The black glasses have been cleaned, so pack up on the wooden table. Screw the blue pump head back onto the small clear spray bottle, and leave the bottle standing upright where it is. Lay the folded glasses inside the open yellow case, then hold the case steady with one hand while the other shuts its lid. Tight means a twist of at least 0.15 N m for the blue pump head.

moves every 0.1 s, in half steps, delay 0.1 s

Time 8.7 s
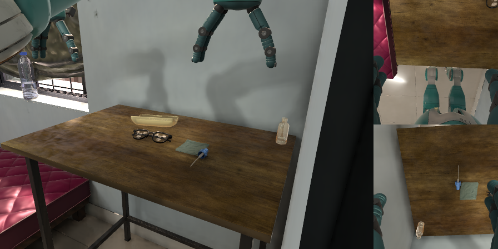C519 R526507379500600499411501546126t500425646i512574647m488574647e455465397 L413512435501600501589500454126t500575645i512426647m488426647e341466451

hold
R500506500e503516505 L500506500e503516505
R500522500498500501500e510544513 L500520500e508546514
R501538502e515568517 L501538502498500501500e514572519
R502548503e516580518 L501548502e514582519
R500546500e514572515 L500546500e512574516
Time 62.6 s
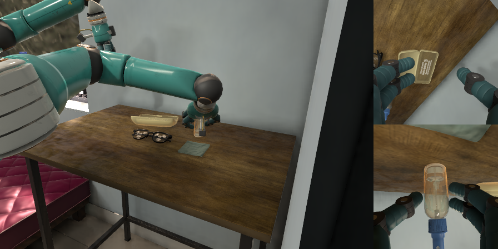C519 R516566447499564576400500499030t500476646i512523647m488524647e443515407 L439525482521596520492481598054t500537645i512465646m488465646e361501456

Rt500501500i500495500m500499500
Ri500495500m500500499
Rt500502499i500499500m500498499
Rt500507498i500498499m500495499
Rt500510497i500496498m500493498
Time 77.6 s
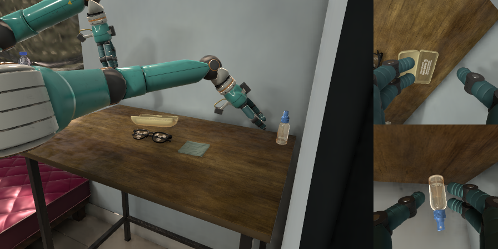C519 R558560437569573500510491599023t500480646i512520646m488520646e447525407 L440525482520596520492481598054t500537645i512465646m488465646e361501456

R397498498519502526500t500504499i500498500m500498500
R399498497519502526500t500501500
R399498497520502528500t500503499m500498500
R399498497520502528500t500499500
R399496497517502527500m500499500
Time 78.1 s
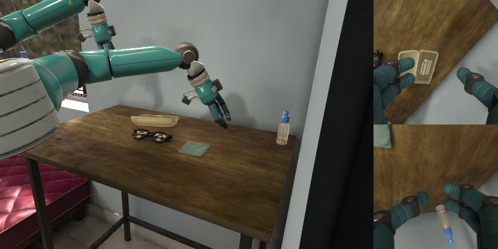C519 R529560437549586515515475596018t500482645i512518646m488518646e427517405 L439525482521596520492481598054t500537645i512465646m488465646e361501456

R399498497517502527500
R402498497516502530500e445468480
R404498496516504530500e450430472 Le500496500
R402498497515504528500e453406466
R397498498513502529500e457412461
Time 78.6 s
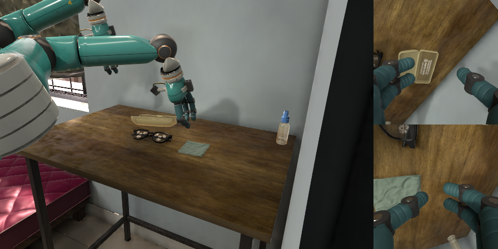C519 R501560436527592528526465590019t500481645i512518646m488517646e412503398 L440525482520596520492481598054t500537645i512465646m488465646e361501456

R399496497513502529500e463422459
R406500497511502529500e472438463
R442500498507500519500e486464478
Re499488494
R500500500
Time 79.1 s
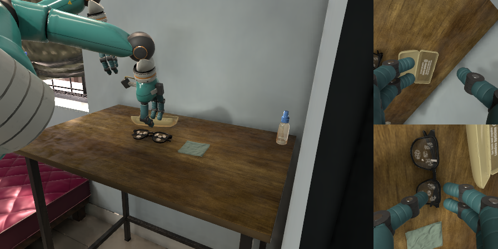C519 R479560436507592538535462586019t500481645i512518646m488517646e405490390 L439525482521596520492481598054t500537645i512465646m488465646e361501456

hold
R499502503
R494524513e502504503
R488544522500498500500e504510507
R489544521500496500500e505514509
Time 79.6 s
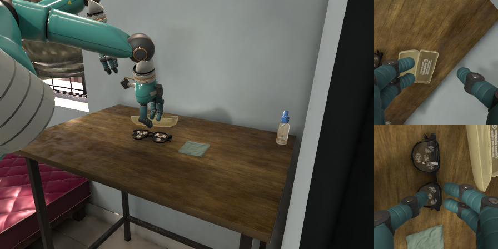C519 R478563438506593537534463586019t500481645i512518646m488517646e406491391 L440525482521596520492481598054t500537645i512465646m488465646e361501456

R495536515
R498530513
R500526512
R501516506
hold
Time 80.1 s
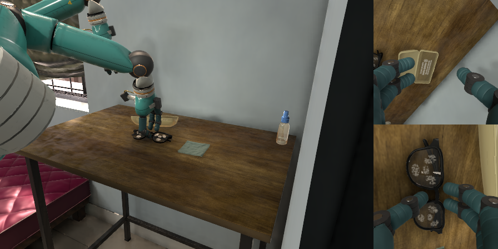C519 R477572442506593537533463587019t500481645i512518646m488517646e407495393 L439525482521596520492481598054t500537645i512465646m488465646e361501456

hold
Rt500503500i500496500m500497500
Rt500504500m500496500
Rt500504500i500496500
Rt500504500i500495500m500496500
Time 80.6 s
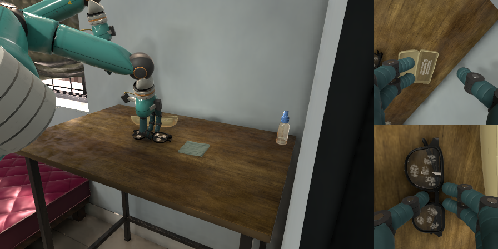C519 R477572442506592538533463587013t500484645i512515646m488515646e407495393 L440525482521596520492481598054t500537645i512465646m488465646e361501456

Rt500504500m500496500
Rt500504500i500495500m500496500
Rt500504500i500495500m500496500
R500502500t500504500i500495500m500495500
Rt500501500i500499500m500499500
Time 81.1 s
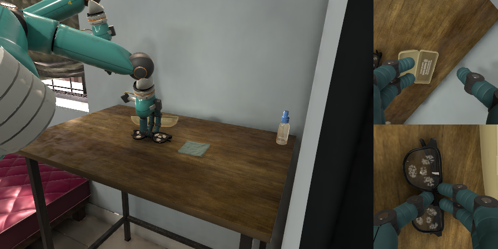C519 R477572442506592538533463587004t500489645i512510647m488511647e407495393 L439525482521596520492481598054t500537645i512465646m488465646e361501456

Rt500504498i500497498m500497498
Rt500507496i500495497m500495497
Rt500508496i500493497m500494497
Rm500493498
hold
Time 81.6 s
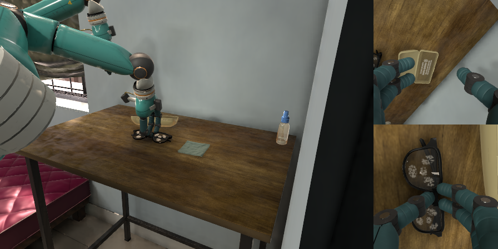C519 R477572442506592538533463587002t500490645i512509646m488510646e407495393 L439525482521596520492481598054t500537645i512465646m488465646e361501456

hold
R500462500
R500428500
R500442500
hold
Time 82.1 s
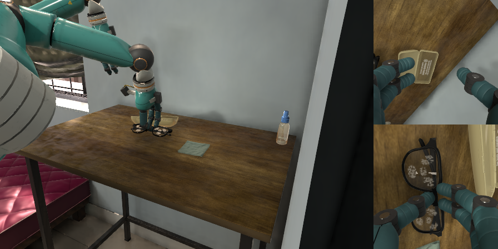C519 R477563442506592538533462587002t500490645i512509646m488510647e406491391 L439525482521596520492481598054t500537645i512465646m488465646e361501456

hold
hold
R500470523500496500500e506506506
R503444550502490499500e511520514
R503454573502488499500e525522522
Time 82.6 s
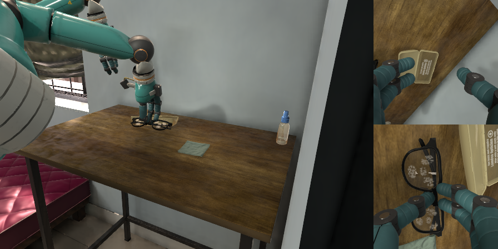C519 R477558445505592538531462587002t500490645i512509646m488510647e407493393 L439525482521596521492481598054t500537645i512465646m488465646e361501456

R503478585503488501500
R505492588503488501500
R506498590504488500500
R506500593503488498500
R505500591503488498500
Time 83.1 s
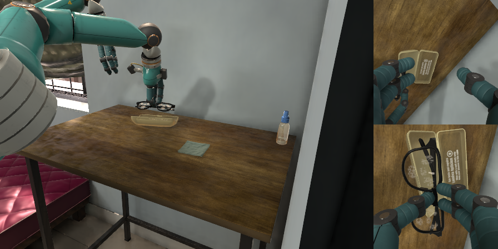C519 R479553469501592540521461590002t500490645i512509646m488510647e421496400 L439525482521596521492481598054t500537645i512465646m488465646e361501456

R504506587504490500500
R503516578504490500500
R503534550
R501544521
R499530506
